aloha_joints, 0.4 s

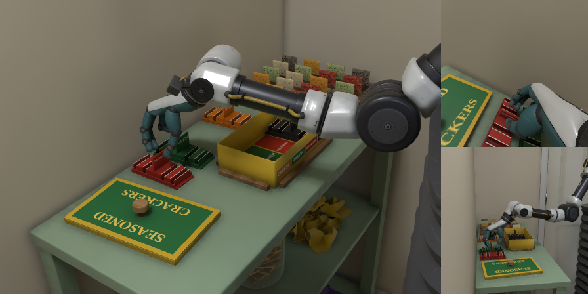R joints 32 -6 70 -7 -58 22, 648 -171 63, 15 21 -97, 96 -27 8, 25, tips 15 27 125, 24 67 125, 6 67 125, -10 40 66, -21 39 60. Torso joints 428. Base. Camera 186 629 589, 33 -80 -50, -93 -35 -5
[0.559, -0.103, 1.219, -0.120, -1.011, 0.392, 0.26, 0.015, 0.027, 0.125, 0.024, 0.067, 0.125, 0.006, 0.067, 0.125, -0.010, 0.040, 0.066, -0.021, 0.039, 0.060, 0.428, 0.000, 0.000, 0.000]

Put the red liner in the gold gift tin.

[0.554, -0.103, 1.177, -0.123, -0.961, 0.398, 0.14, 0.015, 0.033, 0.125, 0.024, 0.061, 0.125, 0.006, 0.062, 0.125, -0.010, 0.040, 0.065, -0.021, 0.039, 0.060, 0.428, 0.000, 0.000, 0.000]
